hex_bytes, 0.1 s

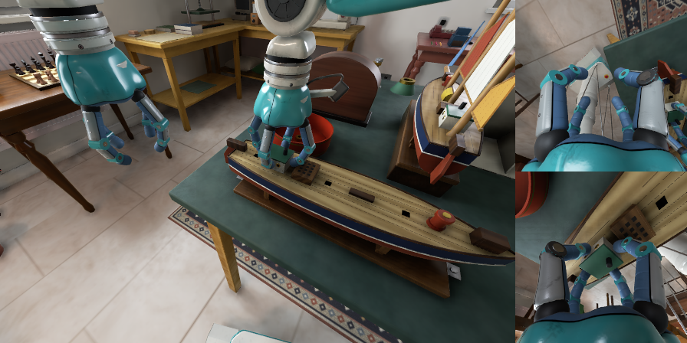R 36 218 269, -1 100 0, -52 -1 -85, 41, tips 0 -27 121, 31 0 122, 0 27 121, -31 0 122. L -186 174 243, 0 100 0, 13 0 99, 53, tips 0 33 123, 33 0 123, 0 -34 123, -33 0 123. Base. Head 12 44. Camera 319, 0 70 72, 100 0 0

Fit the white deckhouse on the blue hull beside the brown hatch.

800800800800800800A098007DC80D80080080080082080D7E980080080080080080080080093D800800800800800800800800800800800800800800800800800
